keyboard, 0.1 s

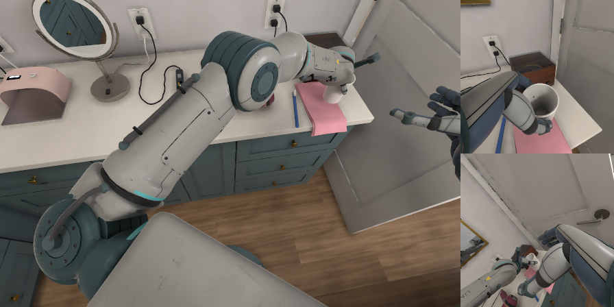R 354 286 276, -44 28 85, 89 0 46, 93, tips 15 -10 122, 21 103 119, 4 105 123, -13 105 119, -28 101 98. L 368 485 562, 56 83 7, 10 2 -99, 61, tips 15 -8 123, 21 -85 123, 4 -83 123, -13 -77 119, -28 -78 107. Camera 607, 0 86 51, 100 0 0

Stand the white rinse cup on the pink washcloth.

L> d1 f9 x15
